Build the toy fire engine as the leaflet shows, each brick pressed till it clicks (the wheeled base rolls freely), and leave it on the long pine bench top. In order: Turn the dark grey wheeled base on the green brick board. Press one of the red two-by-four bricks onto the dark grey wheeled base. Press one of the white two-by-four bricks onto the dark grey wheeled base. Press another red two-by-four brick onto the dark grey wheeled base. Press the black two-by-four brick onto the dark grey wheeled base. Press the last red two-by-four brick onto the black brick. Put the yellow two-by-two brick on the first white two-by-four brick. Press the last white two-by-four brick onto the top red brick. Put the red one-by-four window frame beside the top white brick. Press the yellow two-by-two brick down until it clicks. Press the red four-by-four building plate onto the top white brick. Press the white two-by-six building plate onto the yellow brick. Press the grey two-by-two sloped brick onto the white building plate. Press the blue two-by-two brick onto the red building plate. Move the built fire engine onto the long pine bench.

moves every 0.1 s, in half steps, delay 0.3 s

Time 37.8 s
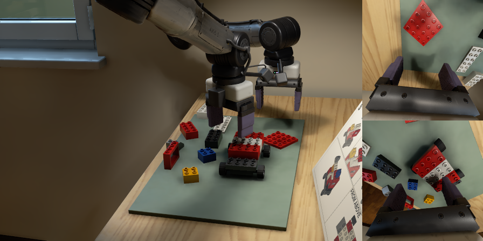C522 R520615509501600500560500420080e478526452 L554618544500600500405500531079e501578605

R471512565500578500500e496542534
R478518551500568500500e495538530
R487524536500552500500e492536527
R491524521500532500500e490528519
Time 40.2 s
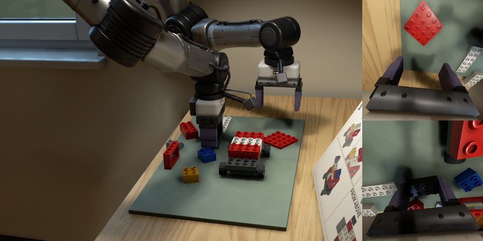C522 R512631530500600500476500403063e474548468 L554618544500600500405500531079e501577605

R503434489500496500500e514460465
R511428468500476500500e513448455
R513444453500454502500e511444454
R517464438500436502500
R521480429500426500500
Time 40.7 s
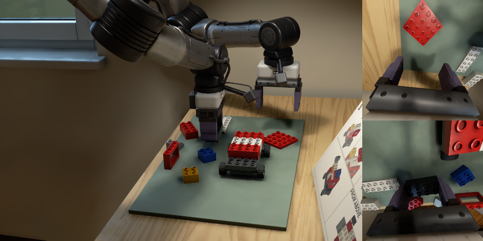C522 R512625529501600500477500403063e476544465 L554618544500600500405500531079e501578606

R521492422500422500500
R522498418500420500500e497458464
R522500418500420500500e498458468
R525498419500422500500
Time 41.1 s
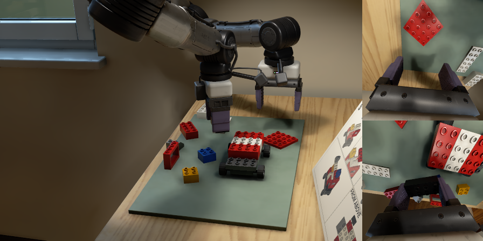C522 R515616517500600500519500402063e477533455 L554618544500600500405500531079e501578606

R524500417500422500500
R521500420500422500500
R518500432498434499500
R516500449498448499500
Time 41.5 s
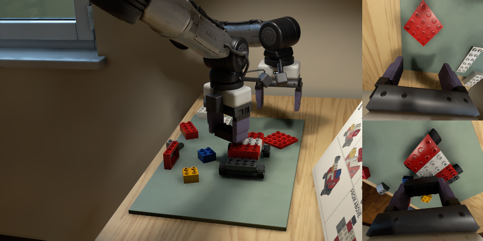C522 R520616500500600500569500428063e476525448 L554618544500600500405500531079e501577606

R510500473500470500500
hold
hold
hold
